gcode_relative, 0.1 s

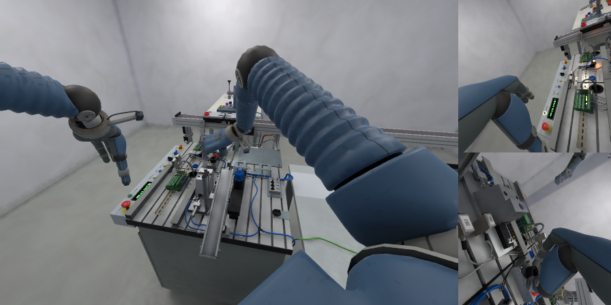R 869 -463 67, 46 -16 -87, 42 91 5, 18, tips 26 44 198, 28 104 200, 11 71 102, -19 69 90. L 772 -16 244, 0 0 -100, -100 0 0, 154, tips 26 17 196, 37 -167 198, 7 -168 200, -22 -169 194. Camera 98 -54 632, 71 -48 -52, -56 -83 0

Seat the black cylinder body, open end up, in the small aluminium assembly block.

T1 G91 G1 X0.0 Y-1.2 Z-1.2 A0.0 B0.0 C0.0 S2.3
